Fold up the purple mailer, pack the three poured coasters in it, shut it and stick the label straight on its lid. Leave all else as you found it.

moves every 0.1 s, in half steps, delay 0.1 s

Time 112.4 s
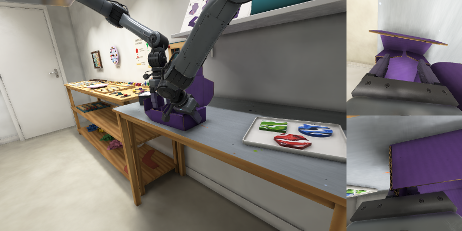C517 R519564428547577543433499574016e536460353 L482553463500600500575501566075e435442502

R503510501502500495493
R503510501502500495493
R503510501503498497508
R503508501
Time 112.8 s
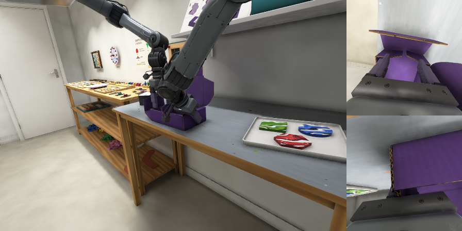C517 R520564428548576543433500574014e536460353 L482553463499600500575501566075e435442502

hold
R501506502
R501506502501500497500
R501506502501500497508
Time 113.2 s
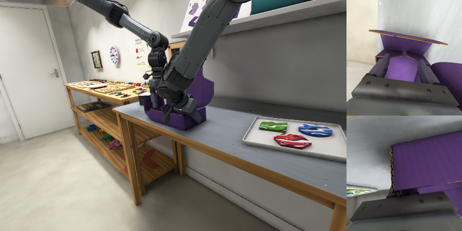C517 R520564428548576544433500574014e536460353 L482553463500600500575500566075e435442502

hold
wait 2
R503506501501500497490
hold
hold
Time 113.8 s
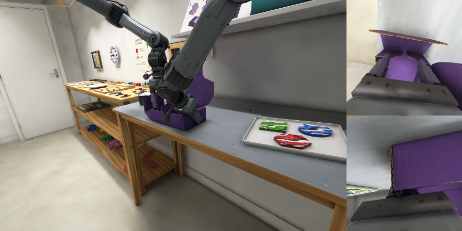C517 R520564428548576544433500574015e536460353 L482553463500600500575500566075e435442502

hold
R501506502501498497493
R501506502501498497494
R501506502502500499494
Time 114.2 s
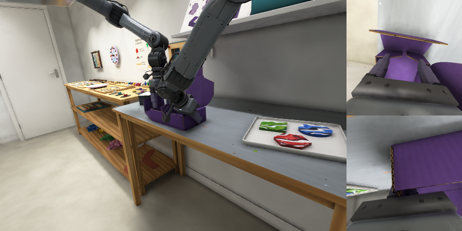C517 R520564427548576543433500574012e536460353 L482553463500600500575500566075e435442502

hold
hold
R501512502501500497507
R502518499500502496500
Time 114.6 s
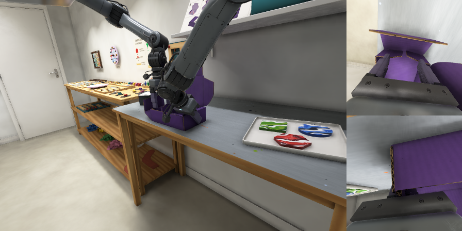C517 R520564427548576543433500574012e536460354 L482553463499600500575501566075e435442502

R502524499498504494500
R502530499e484516519
R502532499498506494500e483518522
R504532499497506493507
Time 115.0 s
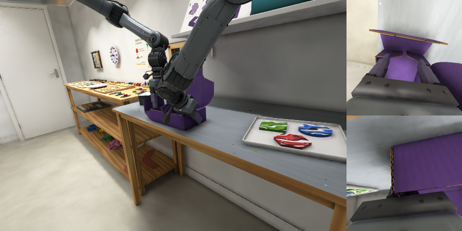C517 R520565427549577542434501575014e535461354 L482553463499600500575501566075e435441502

hold
R503526501502504493500 L494510502496498501497
R503520501505500496500 L493482503
R501512502506496498500 L492450501494492502500
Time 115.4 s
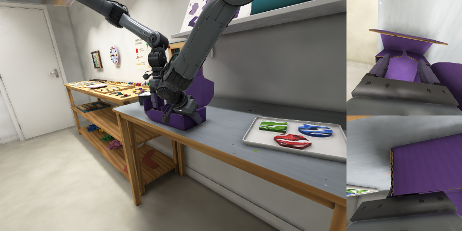C517 R520565427549577541434502575014e535462354 L482553463500600499575501567076e435441502

R503510503506496498500 L495434498482470498500
R503510501 L495438498468450495500
L485452510461440494497e402488552
L477464522461436494500
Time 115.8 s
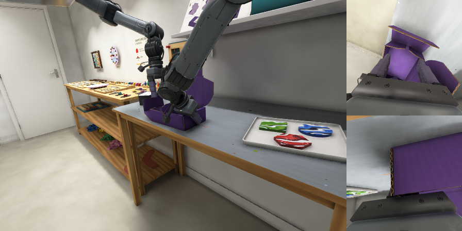C517 R520565427547577543433500574014e536461353 L480540463504598483555512583069e425438510

L469480530461436494497
L465494535461436494500
L465504537463436493497
L468514534463438493500
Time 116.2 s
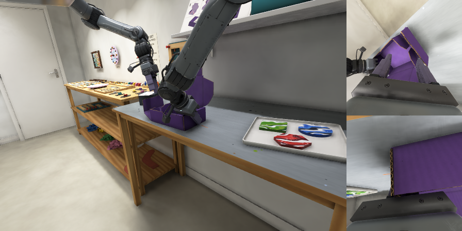C517 R519565427547577543433500574014e536461353 L473536471522590462512537592063e399438518

L474530527461438494497
L482542524463438493500e427526484
L484550519465440494500
L483556517470448495500
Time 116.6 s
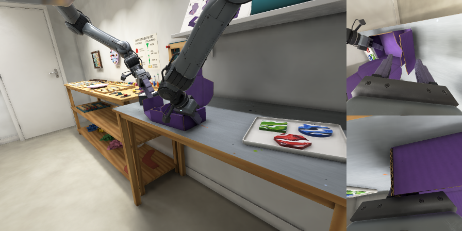C517 R519565427547577543433500574014e536461353 L468542477546576454473561574060e378443516

L484556513481470497500
L485550510495490498500
L490532506499498498497
L494516502
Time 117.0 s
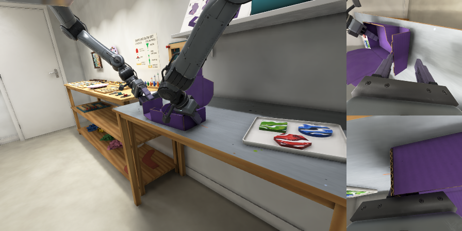C517 R519565427547577543433500574014e536461353 L465553480557570456462570560060e372449512

L497508499
hold
hold
hold
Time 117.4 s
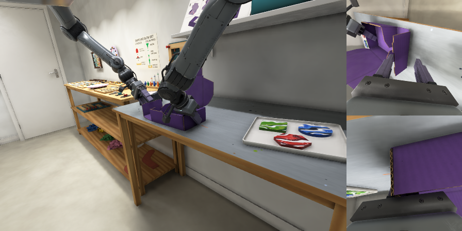C517 R519565427547577543433500574014e536461353 L464554480557569456462570560057e372450512

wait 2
L495492504
L488484509
L484482513
L483484511
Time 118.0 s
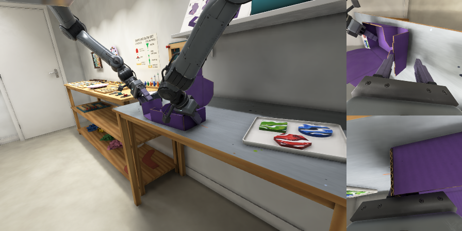C517 R519565428547577543433500574014e536461353 L463553481557569456462570560057e371449512

L490488506
L497496503
hold
hold
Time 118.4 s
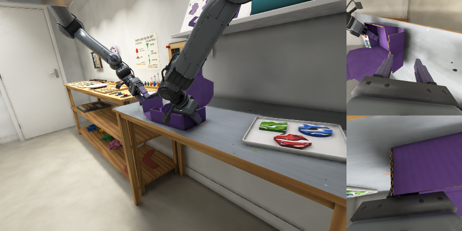C517 R519565428547577543433500574014e536461353 L461550483556570456462570560057e368447513

hold
hold
L499502498
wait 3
L504526494493500494503
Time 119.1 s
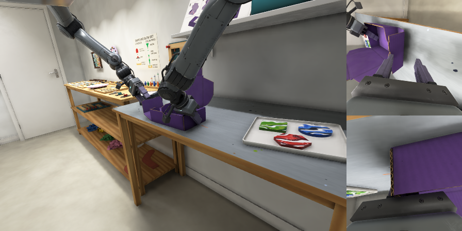C517 R519565428547577543433500574014e536461353 L461550482557570456462570560057e368447513

L512548487487500488508
L525540466485502484500
L540518454485502484500e535538484
L547506449490502491500
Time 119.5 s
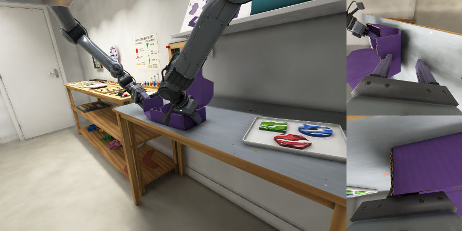C517 R519565428547577543433500574014e536461353 L465558478562560449469578554065e372454510

L546502452497500499497
L535494463506500504500
L526484473510498509500
L523478476514496514500
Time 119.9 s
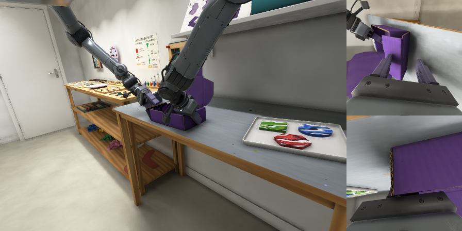C517 R519565428547577543433500574014e536461353 L475556468562560449468578554065e379458508

L525478475517496517500
L526484473520496518493
L528492472520496518500
L525498477523494519500
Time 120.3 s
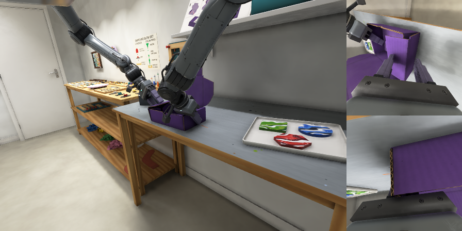C517 R520565428547577543433500574014e536461354 L480553462554574461457565563055e384457510

L521504483527494519497e551504499
L513512490540490521500e560508494
L510518498556486521490e568520482
L507522508562484516500e568530471
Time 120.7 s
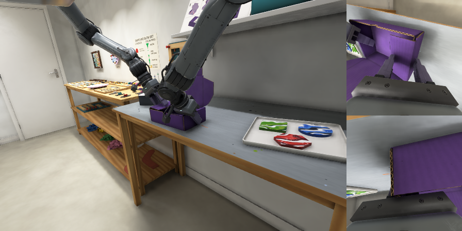C517 R520565428547577543433500574014e536461353 L483554460545588484445541573046e392458509

L509524512561482508494e564536462
L505530513553482498500e556530463
L506530509544486491500e558518468
L504530511534490489500e563504475
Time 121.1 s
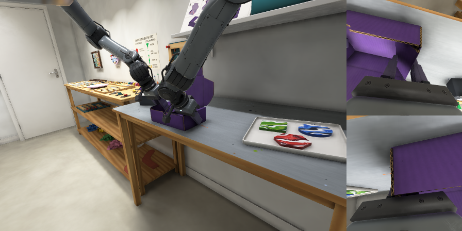C517 R520565427547577543433500574014e536461354 L485559462541587528435507575037e406464502

L504526511527494487500
L505522507517496489500
L504514505510498492500
L503514503
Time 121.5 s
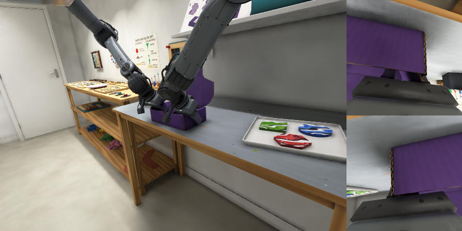C517 R520565427548577543433500574014e536460354 L486563464547576544432499573038e419464497

L501518502501500497490
L500518504501500497486
L497518508501500497490
L492516512501500497490
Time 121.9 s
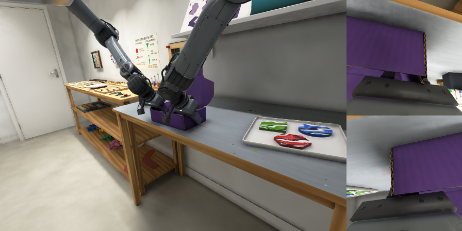C517 R520565427548577543433500574014e536460354 L486563464547577544432500573035e419464497

L491514514503500497490
L491514514505500496490
L491514514505500496490
L491514514505500496490
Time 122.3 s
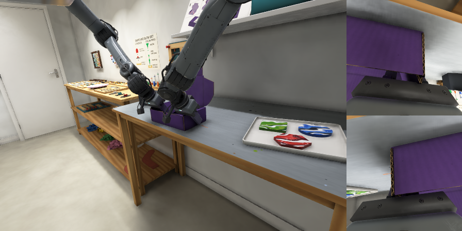C517 R520565427547577543433500574014e536461354 L486564464547577543432500573031e418464498

L491514514505500496490
L493514514505500496490
hold
L493514514507500495490
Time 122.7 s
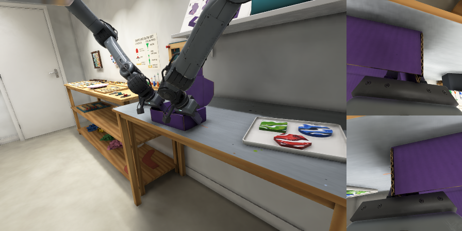C517 R520565427547577543433500574014e536460354 L485564464546578543432500573028e418464498

L494514513507500495490
L494514511507500495490
L495514510507500495490
L495514510507500495521
